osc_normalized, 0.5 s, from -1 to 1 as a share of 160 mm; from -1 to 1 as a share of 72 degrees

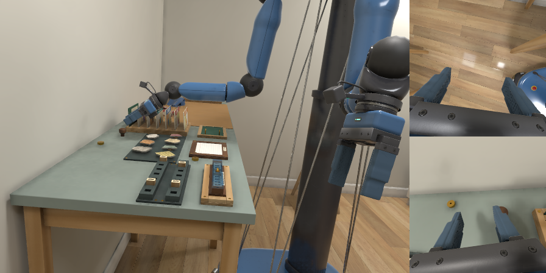R 547 -465 86, 75 -31 -59, -39 -92 0, 55. L 429 460 161, 31 9 -95, -45 -87 -23, 94. Base. Camera 896 736 348, -50 -83 -25, -86 50 7

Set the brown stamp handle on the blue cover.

[0.054, -0.349, -0.068, 0.004, -0.002, -0.061, -0.17, 0.000, 0.000, 0.000, 0.000, 0.000, 0.000, -1.00, 0.000, 0.000, 0.000]
